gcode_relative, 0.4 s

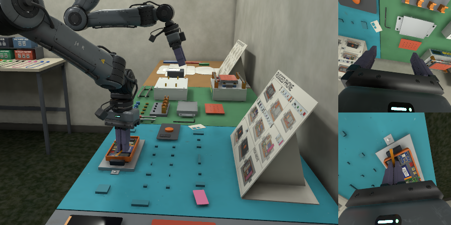R 113 -213 59, 0 0 -100, -96 29 0, 6. L 276 248 256, 34 0 -94, 0 100 0, 94. Base. Camera 313 -1079 458, -6 95 -31, 100 7 1

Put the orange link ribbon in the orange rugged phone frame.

T1 G91 G1 X-29.4 Y40.6 Z-4.9 A0.0 B0.3 C14.3 S6.2
